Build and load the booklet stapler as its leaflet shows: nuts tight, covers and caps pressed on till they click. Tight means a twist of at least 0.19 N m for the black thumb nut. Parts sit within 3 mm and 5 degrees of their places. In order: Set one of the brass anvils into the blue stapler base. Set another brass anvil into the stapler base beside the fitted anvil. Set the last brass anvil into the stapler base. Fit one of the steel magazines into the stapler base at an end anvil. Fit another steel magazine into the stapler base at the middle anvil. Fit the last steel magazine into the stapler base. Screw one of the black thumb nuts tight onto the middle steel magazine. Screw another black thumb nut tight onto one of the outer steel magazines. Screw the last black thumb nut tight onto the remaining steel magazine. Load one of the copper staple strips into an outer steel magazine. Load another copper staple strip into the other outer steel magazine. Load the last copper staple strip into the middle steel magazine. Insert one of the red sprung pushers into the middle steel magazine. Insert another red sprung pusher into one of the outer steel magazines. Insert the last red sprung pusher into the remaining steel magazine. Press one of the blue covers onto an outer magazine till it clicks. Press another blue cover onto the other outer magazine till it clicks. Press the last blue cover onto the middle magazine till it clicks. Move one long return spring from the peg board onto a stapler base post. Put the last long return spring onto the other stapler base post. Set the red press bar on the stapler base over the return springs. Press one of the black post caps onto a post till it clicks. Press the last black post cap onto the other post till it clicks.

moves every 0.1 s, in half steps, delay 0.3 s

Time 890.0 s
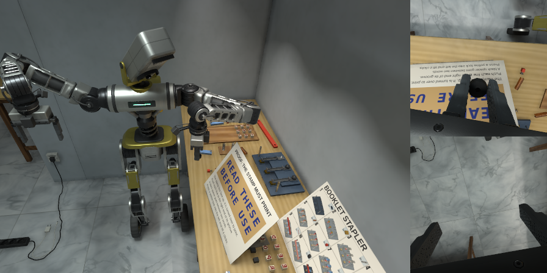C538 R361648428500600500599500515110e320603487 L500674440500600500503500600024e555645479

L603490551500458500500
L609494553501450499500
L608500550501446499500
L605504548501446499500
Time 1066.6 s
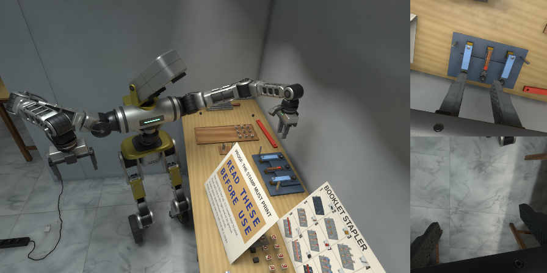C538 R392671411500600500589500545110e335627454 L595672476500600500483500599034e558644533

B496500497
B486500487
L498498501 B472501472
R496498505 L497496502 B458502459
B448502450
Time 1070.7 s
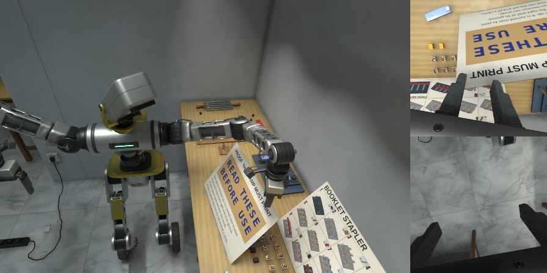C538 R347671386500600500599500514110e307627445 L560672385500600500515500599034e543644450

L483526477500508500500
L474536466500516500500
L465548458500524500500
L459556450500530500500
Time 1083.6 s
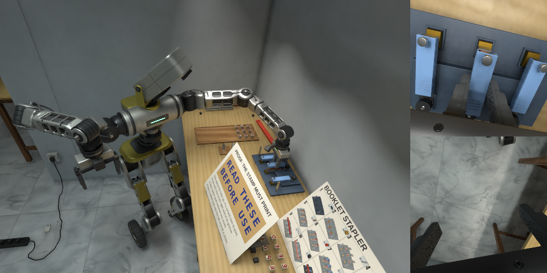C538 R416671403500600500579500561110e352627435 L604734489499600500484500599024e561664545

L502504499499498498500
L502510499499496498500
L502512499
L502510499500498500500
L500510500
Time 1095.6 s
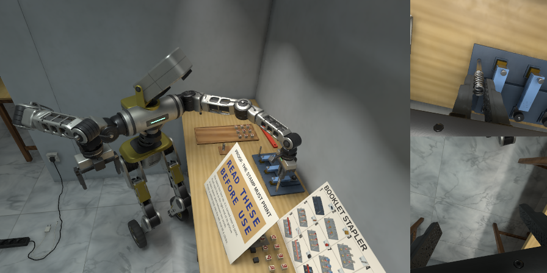C538 R416671403500600500579500561110e352627435 L599719455501600500483500599015e554662512

L503506501
L501510502
L501512502
L500510500
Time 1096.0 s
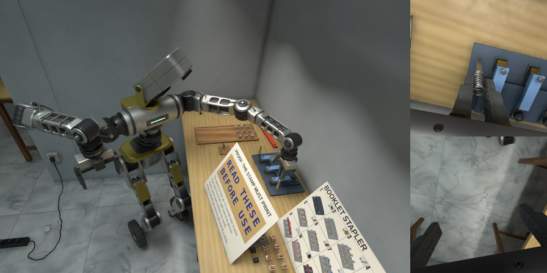C538 R416671403500600500579500561110e352627435 L600719455500600500483500599015e554662511

L500506500
hold
L500500500
hold
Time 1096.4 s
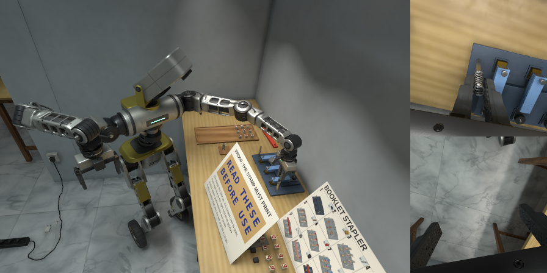C538 R416671403500600500579500561110e352627435 L600721456500600500483500599015e554663511

L500502500
L500510500
L500520500
L500530500
L500540500
L500544500
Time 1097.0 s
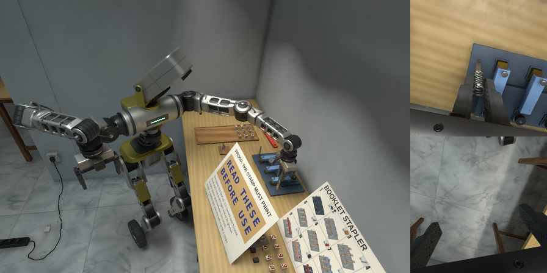C538 R416671403500600500579500561110e352627435 L600722456500600500483500599015e554664511

L500542500
L500540500
L500536500
L500528500
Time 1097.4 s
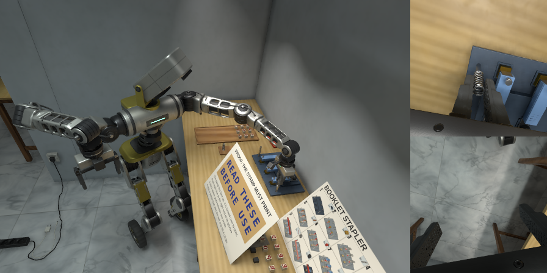C538 R416671403500600500579500561110e352627435 L600730456500600500483500599015e554668511

L500518500
L499508498
hold
L500500500
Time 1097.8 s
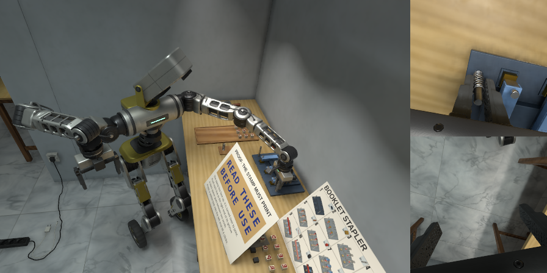C538 R416671403500600500579500561110e352627435 L600738456500600500483500599015e554672510

hold
L500500500500500500510
hold
hold
hold
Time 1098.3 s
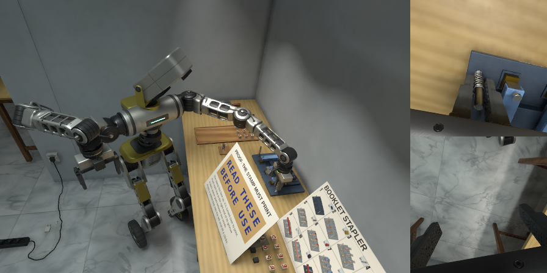C538 R416671403500600500579500561110e352627435 L600739456500600500483500599015e554673510

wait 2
L500492500
L500480500
L500462500
Re500500500 L500446500e502466506
L500438500
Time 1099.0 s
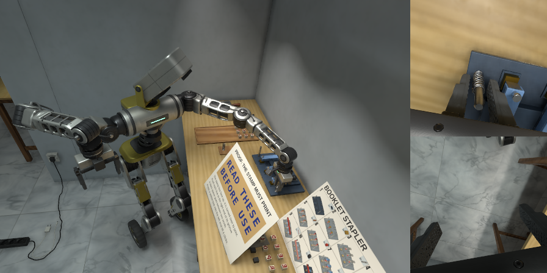C538 R416671403500600500579500561110e352627435 L600739455500600500483500599025e554672510

L501440502
L501456502
L500474500
L500488500
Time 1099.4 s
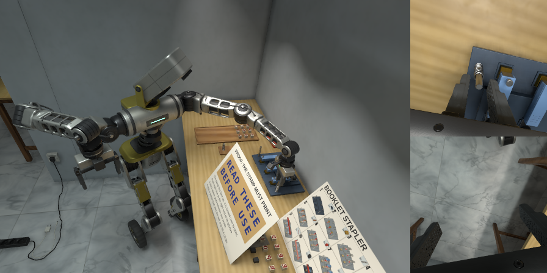C538 R416671403500600500579500561110e352627435 L600728455500600500483500599025e554666511

hold
hold
hold
B500500504
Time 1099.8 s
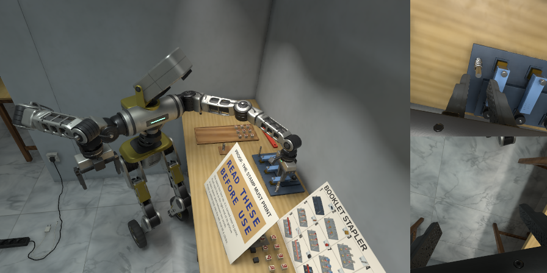C538 R416671403500600500579500561110e352627435 L600721456500600500483500599025e554663512

B500500516
B500500533
R503500501 L503502503 B500500549
B500500559
R502500500 L500500502 B500500564
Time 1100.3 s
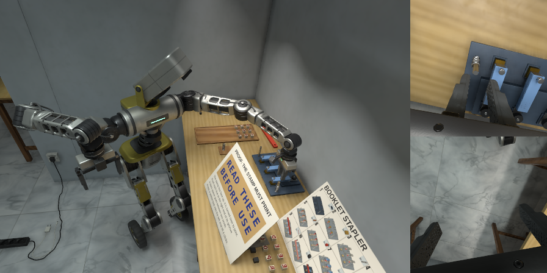C538 R418671403500600500578500563110e354627433 L601721459500600500481500598025e554663514

R502500500 B500500564
B500500559
B500500548
B500500533
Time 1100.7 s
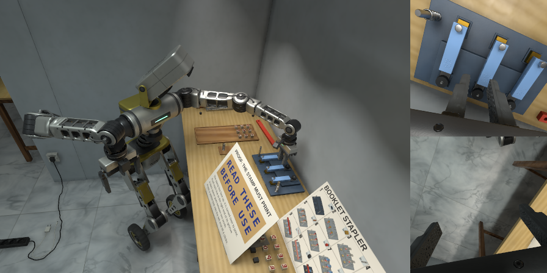C538 R438671402500600500566500575110e370626421 L609721489500600500464500593025e553663535

R498500498 B500500516
R496500498 L498500496
hold
L500500498
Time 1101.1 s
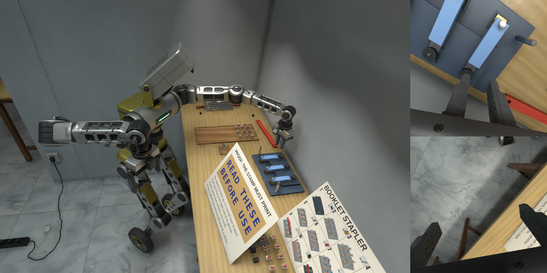C538 R456671404500600500554500584110e385626412 L611721515500600500451500587025e550663552

hold
hold
hold
L492500502500502500515
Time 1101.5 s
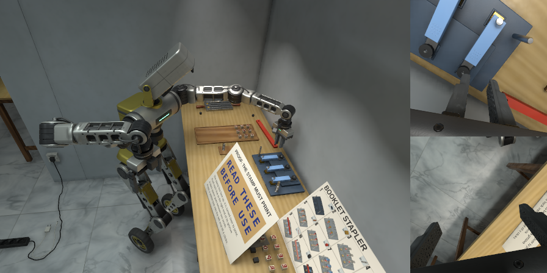C538 R456671403500600500554500584110e385627412 L611721515500600500450500587025e549663553

L480500505500504500500
L464500509500508500500
L446500515500514500500
L425498520500522500500
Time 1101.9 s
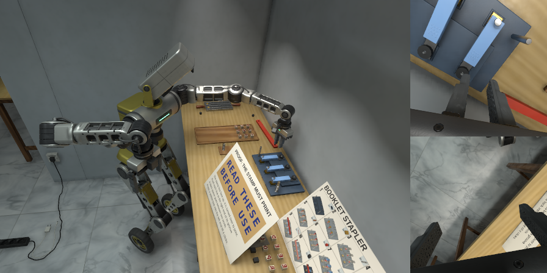C538 R456671403500600500553500584110e385627412 L610721516500600500451500587039e549663554

L409500522500530500500
L397500525500538502500e478492587
L389500527500544502500e472490583
L385500529500548502500
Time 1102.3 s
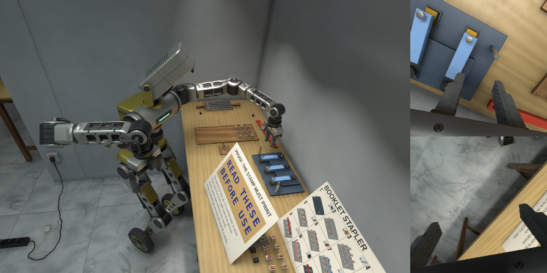C538 R456671404500600500553500585110e385627412 L596721519501600500463500593040e548660570

L385500529500550502500
L385502527502550502500
L387504527502546502500
L395508525500540502500
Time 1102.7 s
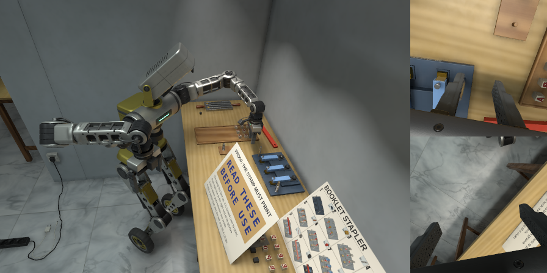C538 R456671404500600500553500584110e385627412 L572721525501600500496500600040e542659589

L407512524500532502500
L425516520502522502500
L446518515502516502500
L466518509
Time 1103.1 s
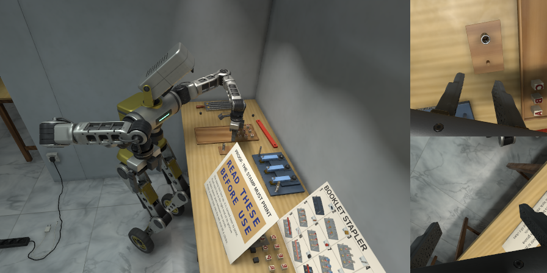C538 R456671404500600500553500585110e385627412 L548722531501600499529500596040e536662601

L482518504500504502500e498500502
Le500498500
hold
L500500500
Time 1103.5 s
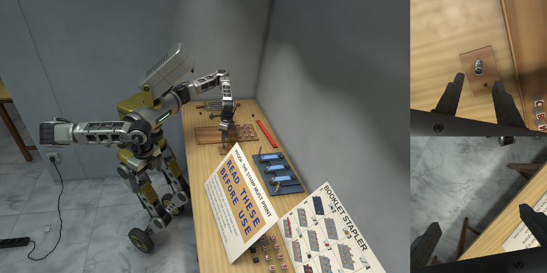C538 R456671404500600500553500585110e385627412 L538726534500600500538500593040e533665605

hold
L500502500500500500493
L502508500
L504518500500500500496
L504532500
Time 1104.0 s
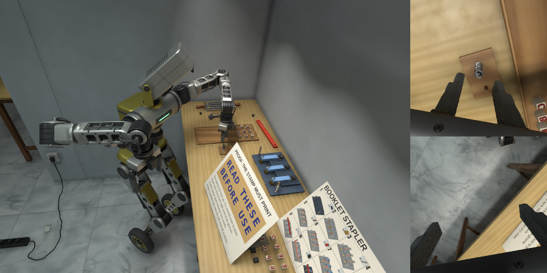C538 R456671404500600500553500585110e385627412 L537727534500600500538500592040e533664605

L504544500
L502544500
L502538500
L500528500
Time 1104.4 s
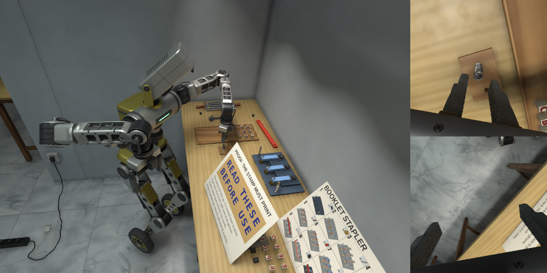C538 R456671404500600500553500585110e385627412 L538731534500600500538500592029e533665605

L498518500
L500508500
hold
L500500500
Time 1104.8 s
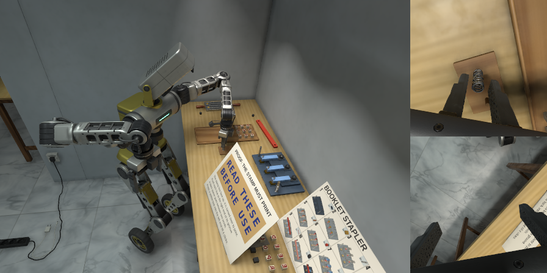C538 R456671404500600500553500585110e385627412 L538740534500600500538500592029e534668604

hold
L500500500500500500493
hold
L500500500500500500493
hold
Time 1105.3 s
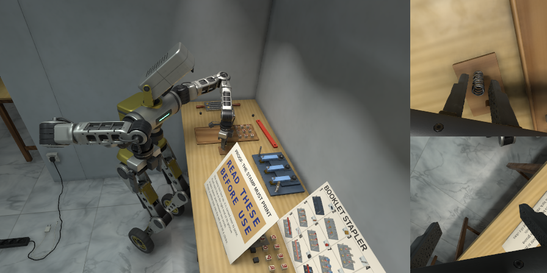C538 R456671404500600500553500585110e385627412 L538741534500600500538500592029e534668604

L500500500500500500494
hold
L500500500500500500494
hold
